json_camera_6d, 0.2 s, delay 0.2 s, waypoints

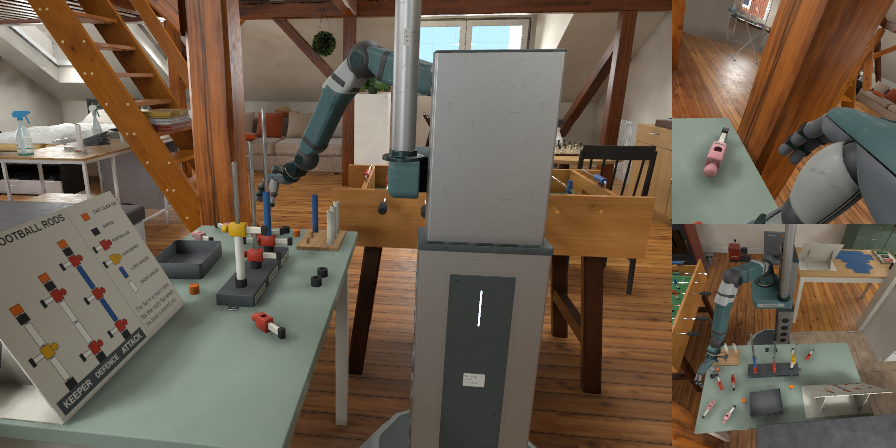R -239 -70 1649, -40 88 25, -50 -43 75, 73, tips 15 2 125, 21 90 126, 4 91 126. Base. Camera 504, 0 -96 -28
{"arm": {"position": [-0.239, -0.070, 1.649], "rotation": [-0.773, -0.176, -0.609, -0.495, -0.433, 0.753], "gripper": 0.073, "thumb": [0.015, 0.002, 0.125], "index": [0.021, 0.090, 0.126], "middle": [0.004, 0.091, 0.126]}, "base": [0.000, 0.000, 0.000]}

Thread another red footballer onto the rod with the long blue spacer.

{"arm": {"position": [-0.228, -0.070, 1.635], "rotation": [-0.788, -0.423, -0.448, -0.307, -0.361, 0.880], "gripper": 0.050, "thumb": [0.015, 0.015, 0.125], "index": [0.021, 0.080, 0.125], "middle": [0.004, 0.079, 0.125]}, "base": [0.000, 0.000, 0.000]}
